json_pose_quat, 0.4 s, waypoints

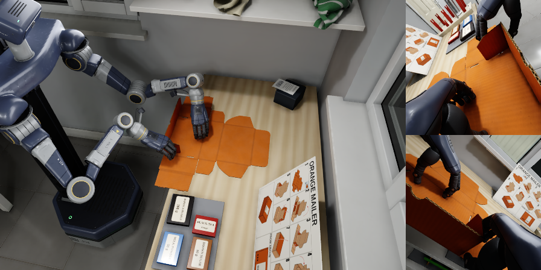R 517 -20 828, 20 0 -98, 98 0 20, 30, tips 16 29 123, 21 71 125, 4 77 125, -12 81 122, -28 83 109. L 618 136 817, 1 1 -100, -33 94 0, 62, tips 16 -8 125, 21 -85 125, 4 -84 125, -12 -86 122, -28 -88 110. Base. Camera 854 -753 1872, -15 63 -76, 98 21 -1
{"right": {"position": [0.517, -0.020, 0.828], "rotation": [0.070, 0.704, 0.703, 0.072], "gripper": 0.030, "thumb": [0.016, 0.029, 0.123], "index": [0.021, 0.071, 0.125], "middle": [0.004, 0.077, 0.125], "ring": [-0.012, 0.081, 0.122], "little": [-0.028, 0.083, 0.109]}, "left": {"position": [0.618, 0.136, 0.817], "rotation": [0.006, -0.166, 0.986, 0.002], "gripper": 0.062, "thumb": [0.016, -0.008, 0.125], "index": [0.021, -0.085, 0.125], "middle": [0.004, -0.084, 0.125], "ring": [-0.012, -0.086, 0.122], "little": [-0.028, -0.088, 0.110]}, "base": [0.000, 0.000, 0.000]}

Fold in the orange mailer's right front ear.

{"right": {"position": [0.512, 0.016, 0.835], "rotation": [0.002, 0.706, 0.708, 0.006], "gripper": 0.043, "thumb": [0.015, 0.020, 0.125], "index": [0.022, 0.077, 0.126], "middle": [0.004, 0.074, 0.126], "ring": [-0.012, 0.075, 0.122], "little": [-0.028, 0.077, 0.109]}, "left": {"position": [0.616, 0.138, 0.801], "rotation": [0.001, -0.166, 0.986, -0.001], "gripper": 0.061, "thumb": [0.015, -0.009, 0.125], "middle": [0.004, -0.085, 0.125], "ring": [-0.012, -0.087, 0.122], "little": [-0.028, -0.089, 0.109]}}
